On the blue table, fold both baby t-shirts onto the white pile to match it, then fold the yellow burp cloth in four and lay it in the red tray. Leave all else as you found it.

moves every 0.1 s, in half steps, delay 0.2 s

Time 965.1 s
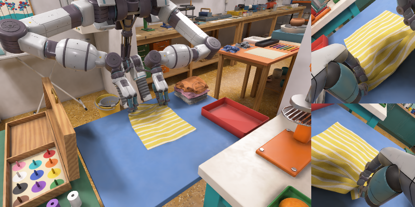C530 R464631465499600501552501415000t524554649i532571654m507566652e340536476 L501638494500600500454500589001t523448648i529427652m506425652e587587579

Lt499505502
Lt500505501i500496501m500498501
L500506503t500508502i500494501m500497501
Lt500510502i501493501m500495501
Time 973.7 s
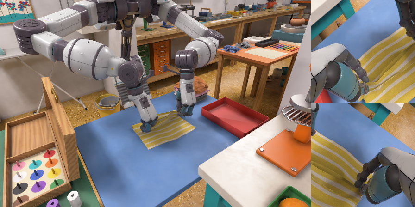C530 R484627423479593531553537424000t521562648i537564653m506562651e373533458 L525626451479593531468463587000t522448652i531429655m505432653e584571558

Ri493485493
Ri494484492
Ri495482491
hold
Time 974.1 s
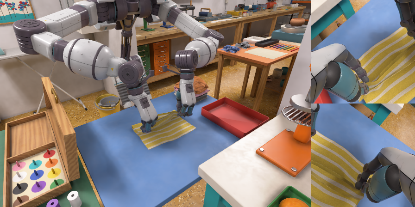C530 R484627424479593531553537424000t521565647i535563653m506564652e373533457 L525626450479593531468463587000t522448652i531429655m505432653e584571558

hold
Ri499478490
hold
Ri499479490
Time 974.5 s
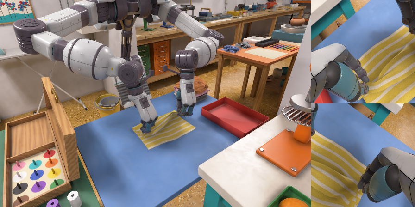C530 R484627424480593531553537424000t518565647i529566654m505567653e373534458 L525626451479593531468463587000t522448652i531429655m505432653e584571558

Rm501489495
hold
hold
R501504498502500501500t505511495i498485493m501491496 L500504497502500501500
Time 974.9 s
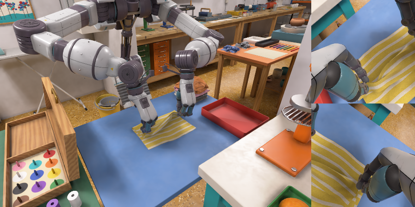C530 R484627424479593531553537424000t520565647i532564654m506566653e373533458 L525626451479593531468463587000t522448652i531429655m505432653e584571558

R503510495503500502500t503504498i499490496m500494498 L502510497
Rt502497500i499495498m500497499 L501508498502500501500
R500504497t500490503i499500501m500499501
Rt500486504i499503502m500501502
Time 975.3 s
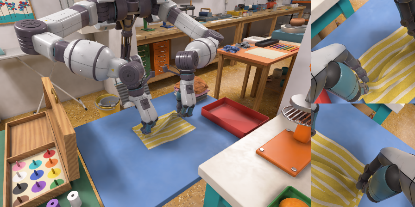C530 R485628423478592532553539424000t520565647i533563654m505565653e374534457 L525627450479592532468463587000t522448652i531429655m505432653e584571558

Rt499486504i501503502m499502502
R505498493497500498500t499486503i502504501m499504501 L500500497497500498500t503474488i498520491m501507496
R510498483493500495500t499485503i502506502m499505502 L499500494493500495500t501488496i498512496m501503499
R511498478492500494500t498481503i501510502m499509502 L500498493492498494500t499505500i498500499m501496501
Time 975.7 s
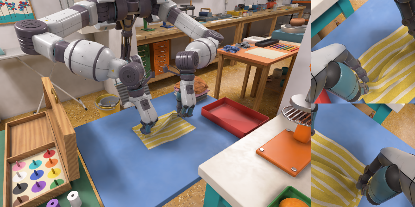C530 R484628423478592532552539424000t519562647i532564655m505564654e375534457 L525627450479592532468462587000t522448652i531429655m505432653e583571558

R508498481490500493500t499489502i499506501m500505501 L500498493492498494500t499506501i499501500m501498501
R505498489490500493500t501492502i498506500m501506500 L500498497492500494500t499510501i500497500m500494501
R502498494490500493500t502497502i499502499m501503500 L500498497490500493500t500506502i500498501m500497501
R502498497490500493500t502495502i499504499m501506500 L500498497490500493500t500506500i500495500m500495500
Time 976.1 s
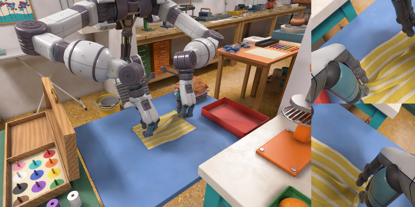C530 R487628418483595526554531422008t518544650i533573657m504571656e375535457 L525627448482595526466469589003t521453652i530429654m506430654e584571558

R502498497490500493500t501499501i498501499m501502499 L500498497490500493500t500501500i500499500m500499500
R501498498492500494500t501497500i498504499m501504499 L501498498490500493500t500503500i500497500m500497500
R500496500492500494500t501499500i499501499m501501499 L501496498491500496500t500501500i500499500m500499500
R501496498490500493500t501496501i499504500m500504500 L500494497491500496500t500504500i500496500m500496500
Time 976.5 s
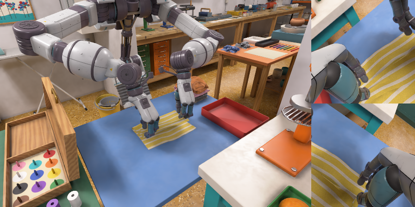C530 R488627417487597519556523420016t520539652i531576656m505576655e372535458 L526626448487597519464477591013t521459653i530426655m506425654e584571560

R500496500490500493500t501498501i500502500m500502500 L500496497490500493500t501500500i500499500m500500499
R500496500490500493500t501496501i499505500m500505500 L498496499490500493500t500503500i500497500m500497500
R500494500490500493500t501500500i499501499m500501500 L500496500490500493500t500501500i500499500m500499500
R499494502489500495500t500497500i499503500m500503500 L500494500490500493500t500504500i500496500m500496500
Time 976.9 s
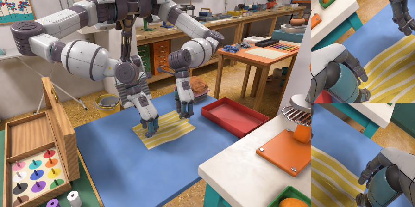C530 R488626417492599513556515419022t521536653i530579655m505579655e369535459 L526626447491599512464485592018t521461653i530423655m506423654e585572561

R499494502489500495500t500499500i500501500m501500500 L499494502492500494500t500501500i500499500m500499500
R499494502492500494500t500496500i500504500m500504500 L499492502492500494500t500503500i500497500m500497500
R499492502492502494500t500499500i500501500m500501500e487496505 L498492503490500493500t500501500i500499500m500499500e507494505
R499490502490500493500t500496500i500503500m500504500e487494505 L498490503490500493500t500504500i500496500m500496500
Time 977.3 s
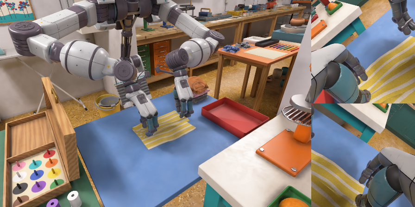C530 R488625417496600505557506418027t521534653i530582655m506582654e365536461 L526624447496600506463493593023t521464653i530420655m506420654e586573562

R498486503490500493500t500499500i500501500m500501500 L499486502490500493500t500501500i500499500m500499500
R496486502490500493500t500496500i500504500m500504500 L498486503492500494500t500504500i500497500m500497500
R498482503490500493500t500499500i500501500m500501500 L498482503492500494500t500501500i500499500m500499500
R497482505492500494500t500496500i500503500m500503500 L497482505492500494500t500504500i500496500m500496500
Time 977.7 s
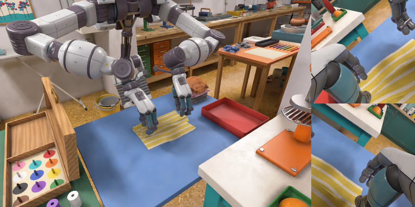C530 R488623417501600498557498418033t521531653i530585655m506585655e362535462 L526622447501600498463502593029t521467653i530417655m506417654e588572564

R497482505492500494500t500495500i500505500m500505500 L495482504490500493500t500506500i500494500m500494500
R498488503493500495500 L496486502t500507500i500493500m500493500
R499494502m500503500
hold
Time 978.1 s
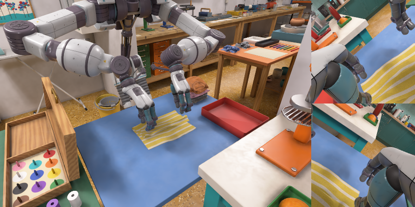C530 R487619418505600493557491418040t521528653i530588655m506588655e358535464 L525618447505600493463509593036t521470653i530414655m506414654e588572565

L500502500500500500500
hold
Rt501500500i500499500m500499500 Lt501500500i500501500m500501500
R499502504 L500502503
